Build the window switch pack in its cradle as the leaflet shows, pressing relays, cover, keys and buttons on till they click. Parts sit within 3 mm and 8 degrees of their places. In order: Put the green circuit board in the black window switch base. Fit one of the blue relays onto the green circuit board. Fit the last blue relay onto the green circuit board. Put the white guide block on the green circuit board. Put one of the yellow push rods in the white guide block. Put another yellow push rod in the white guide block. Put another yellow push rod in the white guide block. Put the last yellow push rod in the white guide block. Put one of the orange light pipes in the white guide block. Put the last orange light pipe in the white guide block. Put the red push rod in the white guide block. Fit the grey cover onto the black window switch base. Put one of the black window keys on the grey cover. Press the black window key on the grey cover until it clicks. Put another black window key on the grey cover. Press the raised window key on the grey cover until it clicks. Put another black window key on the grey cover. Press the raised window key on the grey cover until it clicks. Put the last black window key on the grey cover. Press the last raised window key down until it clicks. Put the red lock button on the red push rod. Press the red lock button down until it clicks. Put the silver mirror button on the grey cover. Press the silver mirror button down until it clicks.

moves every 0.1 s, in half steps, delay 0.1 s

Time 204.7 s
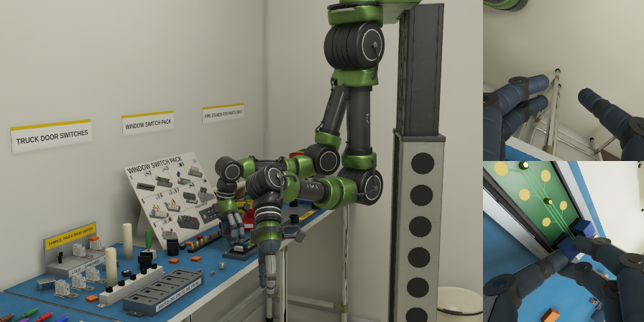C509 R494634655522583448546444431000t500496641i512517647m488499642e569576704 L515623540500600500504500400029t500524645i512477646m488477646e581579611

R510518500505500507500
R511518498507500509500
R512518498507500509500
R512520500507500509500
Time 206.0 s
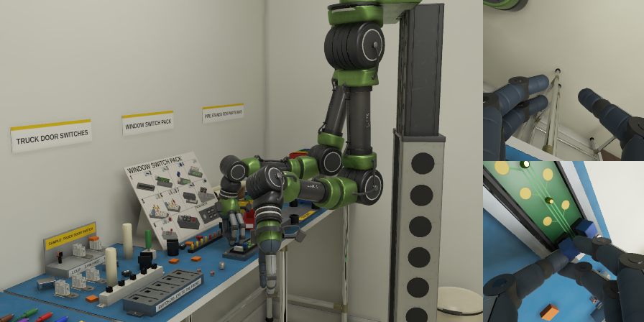C509 R494634655516586451550451429000t500496641i512517647m488499642e572576704 L515623540500600500504500400029t500524645i512477646m488477646e581579611

R512522498507500509500
R512524500507500509500
R512524500
R512524500506500503500
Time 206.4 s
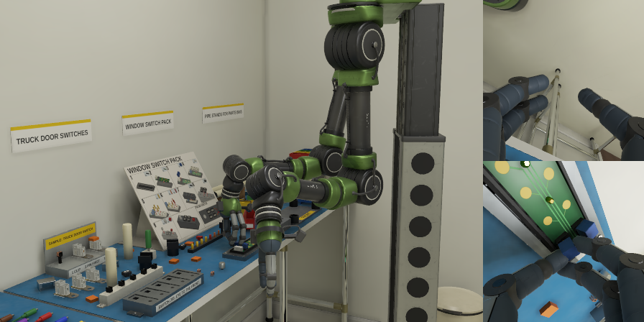C509 R494633655512587453552454428000t500496641i512517647m488499642e574577705 L515623541500600500504500400029t500524645i512477646m488477646e581579611

hold
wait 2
R512526500
R514528500
hold
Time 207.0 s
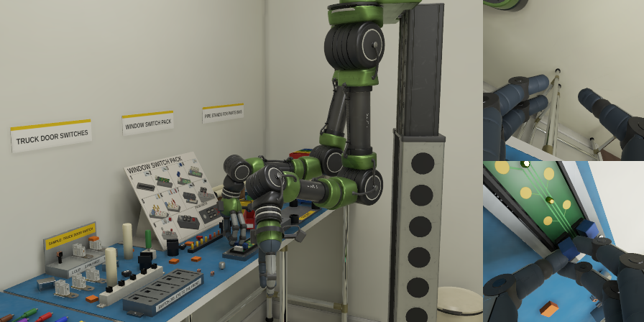C509 R494633655511588454552455427000t500496641i512517647m488499642e575577705 L515623540500600500504500400029t500524645i512477646m488477646e581579611

R514530500
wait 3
R512522500
R510516500
R508510501
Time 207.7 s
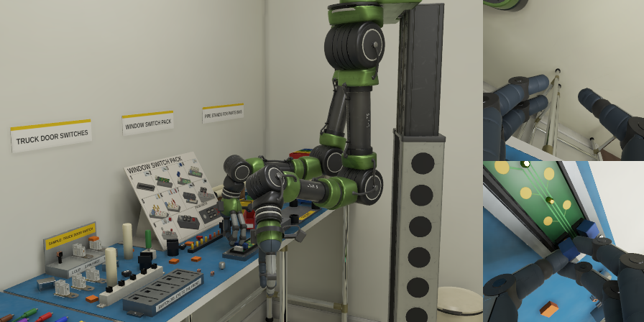C509 R494634655511588453552455427000t500496641i512517647m488499642e575577705 L515623541500600500504500400029t500524645i512477646m488477646e581579611

R504504501
R504500501
R502498500
R502498500
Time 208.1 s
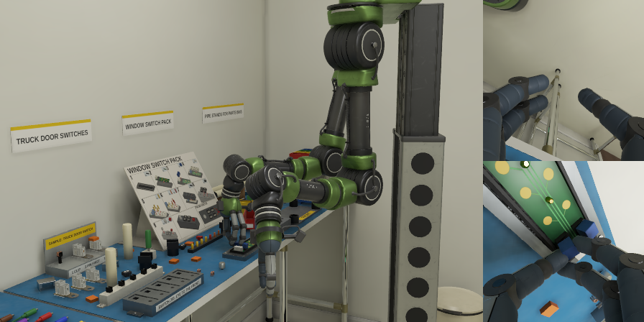C509 R494633655511588455552456427000t500496642i512517647m488499642e575577705 L515623540500600500504500400029t500524645i512477646m488477646e581579610

hold
hold
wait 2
Rt500511494i500485495m500494497
Rt500501500i500499500m500499500
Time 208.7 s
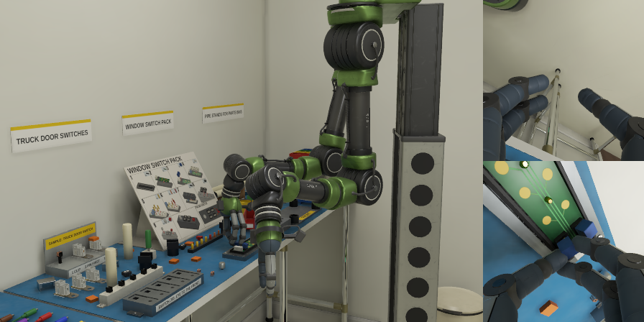C509 R494633655511589455552456427000t500495642i512516648m488499642e575577705 L515623540500600500504500400029t500524645i512477646m488477646e581579611

Rt500499500i500501500m500501500
Rt500498500i500503500m500503500
Rt500497499i500504500m500504500
Rt500493501i500507500m500512502
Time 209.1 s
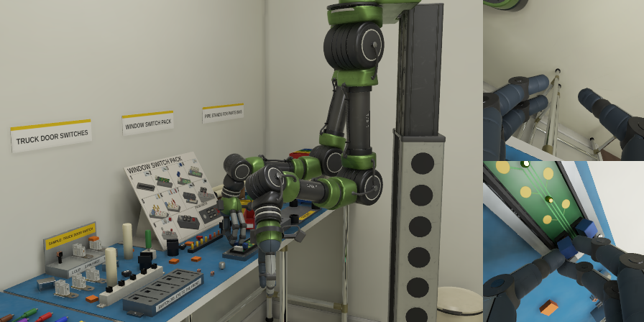C509 R494633655511589455553456427000t500492643i512517647m488500642e575577705 L515623540500600500504500400029t500524645i512477646m488477646e581579611

R502500500t500491502i500507500m500514504
Rt500491502i500507500m500515504
Rm500510503
Rt500496501i500506500
